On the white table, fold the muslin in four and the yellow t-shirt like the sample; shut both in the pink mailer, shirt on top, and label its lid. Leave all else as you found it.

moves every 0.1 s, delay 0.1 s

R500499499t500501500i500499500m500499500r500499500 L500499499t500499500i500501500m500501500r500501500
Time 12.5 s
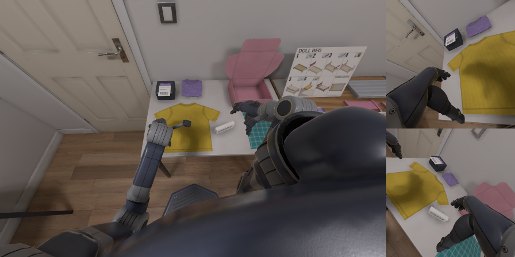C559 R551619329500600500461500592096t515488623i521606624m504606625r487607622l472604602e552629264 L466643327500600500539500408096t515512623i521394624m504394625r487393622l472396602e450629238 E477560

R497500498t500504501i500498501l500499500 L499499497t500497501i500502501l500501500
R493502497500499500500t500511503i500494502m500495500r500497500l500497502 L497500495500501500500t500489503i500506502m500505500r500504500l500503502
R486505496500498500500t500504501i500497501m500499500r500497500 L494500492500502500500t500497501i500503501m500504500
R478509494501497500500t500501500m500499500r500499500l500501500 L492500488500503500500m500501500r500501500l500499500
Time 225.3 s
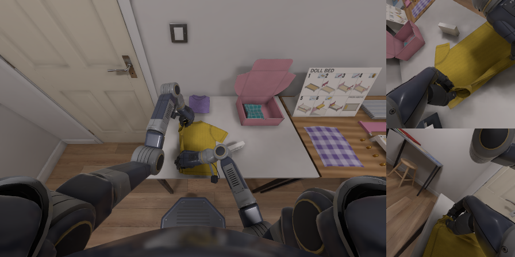C556 R485667304459591500409459501000t516543623i521558626m504555625r488549621l473552609e552630234 L488654360468595500405468501000t516459624i521445626m505447624r487451621l472449609e461612293 E500556

R505501499500500506500 L518506499500500506500
R506501500500500506500 L517510499500500505500
R506502500501500506500 L516513498500500505500
R505502499501500505500 L515514498501500505500
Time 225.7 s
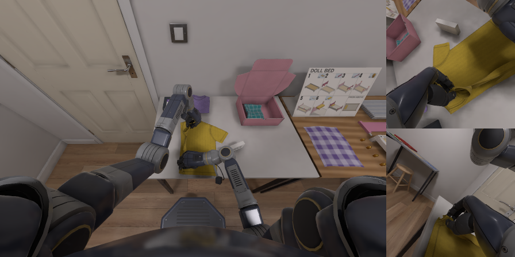C556 R487667304449586500414449501000t516543623i521558626m504555625r488549621l473552609e551630233 L495657361460592500409460501000t516459624i521445626m505447624r487451621l472449609e465610294 E500556

R504502498500500504500 L512513499501500504500
R503502499500500504500 L509511499500500503500
L506507499
R501500499500500501500 L504505499500500501500
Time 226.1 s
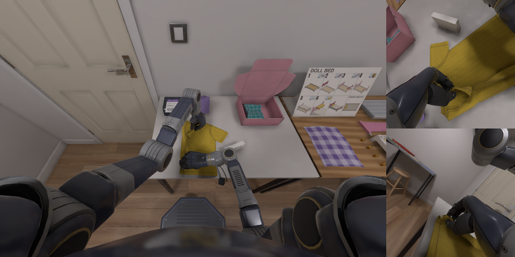C556 R489668304443582501418443501000t516543623i521558626m504555625r488549621l473552609e550630232 L500662360454589500411454501000t516459624i521445626m505447624r487451621l472449609e469607295 E500556

R500500499
hold
hold
hold
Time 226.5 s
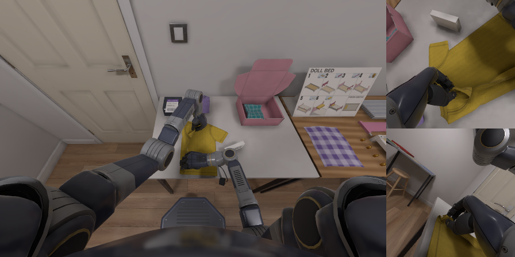C556 R489668304443582501418443501000t516543623i521558626m504555625r488549621l473552609e550630233 L502664360453588500412453501000t516459624i521445626m505447624r487451621l472449609e469606296 E500556

hold
hold
R500500499500500501500
L499499499
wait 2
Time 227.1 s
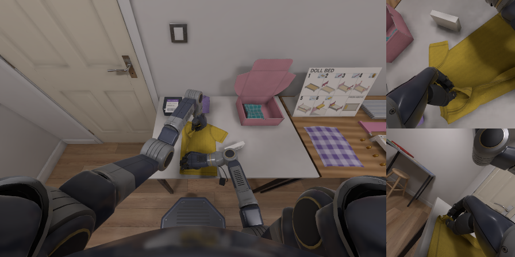C556 R489668304442581501419442501000t516543623i521558626m504555625r488549621l473552609e550630233 L501664360453588500412453501000t516459624i521445626m505447624r487451621l472449609e469606296 E500556

hold
R498498499 L500501499
R496497499 L501502499
R495497498 L502502498501500500500
R494497498 L503503498
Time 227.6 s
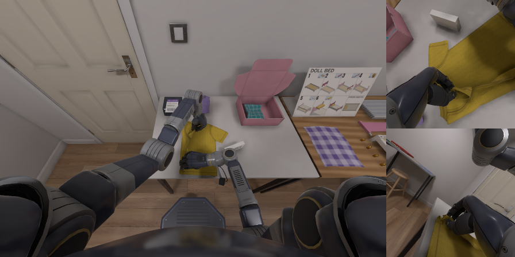C556 R488667304442581501419442501000t516543623i521558626m504555625r488549621l473552609e550630233 L502664360453588500412453501000t516459624i521445626m505447624r487451621l472449609e469606296 E500556

R494498498 L503504498
R495499499 L502503499
R496499500 L502502499
R496500500 L502502499
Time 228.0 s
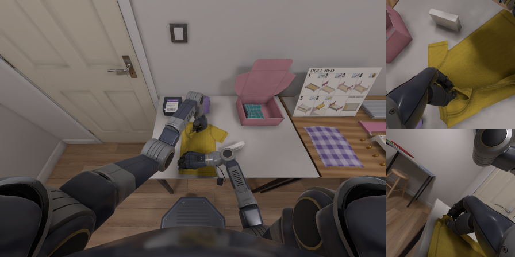C556 R486667304442581501419442501000t516543623i521558626m504555625r488549621l473552609e550630233 L503666360453588500412453501000t516459624i521445626m505447624r487451621l472449609e470606295 E500556

R496501499 L502502498
L501501498
R499500499
hold
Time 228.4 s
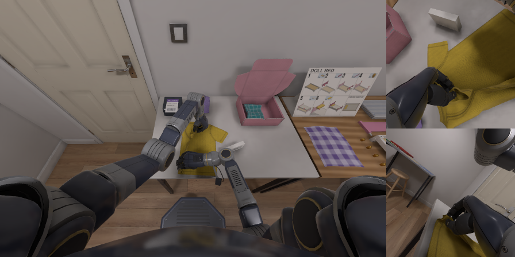C556 R485667304442581501419442501000t516543623i521558626m504555625r488549621l473552609e551630233 L504667360453588500412453501000t516459624i521445626m505447624r487451621l472449609e470606295 E500556

hold
Rt501514494i499487495m501495497 Lt501482493i500511496m500503499
Rt503523488i499482492m501492496 Lt503473487i499517493m500506497
Rt503521490i499483493m501493496r500501500 Lt502475489i499515494m500505498r500499500l500499500
Rt501510496i499489496m500496498r500503500l500503500 Lt501486494i499509496m500502499r500497500l500497500
R500499499499499501500t499497501i499497499m500501500r500507500l500505500 Lt500500499i500501499m500497501r500492500l500494500
R500498499t499493502i499500499m500502500r500507500l499507500 Lt499505501i500498500m500495501r500492500l501494500
R500498499500500500500t499490502i500502499m500505500r500507500l500506500 Lt499508501i500496500m500493501r500492500l500494500
